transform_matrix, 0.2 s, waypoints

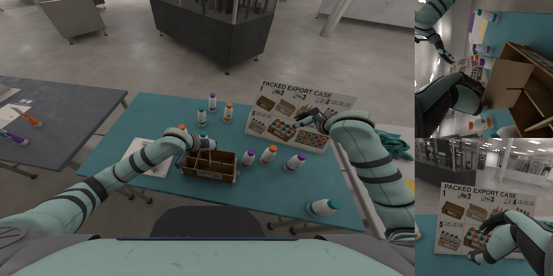R 449 -352 242, 38 43 -82, 75 -66 0, 45, tips 13 11 105, 20 68 105, 6 68 105. L 391 -10 154, 51 -8 -86, 0 100 -9, 0, tips 12 -34 104, 20 -45 105, 5 -45 105. Base. Head 0 53. Camera 71 -1 650, 59 0 -81, 0 -100 0
right matrix: 0.543 0.748 0.382 0.449 0.611 -0.664 0.431 -0.352 0.576 -0.001 -0.817 0.242; gripper: 0.045; thumb: 0.013 0.011 0.105; index: 0.020 0.068 0.105; middle: 0.006 0.068 0.105
left matrix: -0.858 -0.003 0.513 0.391 -0.048 0.996 -0.075 -0.010 -0.511 -0.089 -0.855 0.154; gripper: 0.000; thumb: 0.012 -0.034 0.104; index: 0.020 -0.045 0.105; middle: 0.005 -0.045 0.105
base: 0.000 0.000 0.000
head: 0.001 0.926

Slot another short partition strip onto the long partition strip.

right matrix: 0.537 0.755 0.377 0.449 0.619 -0.656 0.432 -0.352 0.573 0.001 -0.819 0.242; gripper: 0.044; index: 0.020 0.067 0.105; middle: 0.005 0.067 0.105
left matrix: -0.859 0.118 0.499 0.392 0.055 0.989 -0.140 -0.014 -0.510 -0.093 -0.855 0.147; thumb: 0.014 -0.045 0.100; index: 0.018 -0.039 0.103; middle: 0.005 -0.040 0.103
base: 0.000 -0.001 0.000
